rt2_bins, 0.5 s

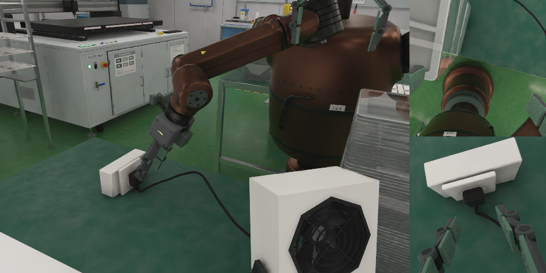R 650 -337 851, 0 -47 -88, -100 0 0, 57. L 511 38 1181, 0 0 -100, 0 -100 0, 138. Camera 1225 114 1269, -81 -41 -41, -47 88 3

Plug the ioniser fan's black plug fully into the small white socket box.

0 128 140 142 128 128 128 150 128 128 128 128 128 128 0
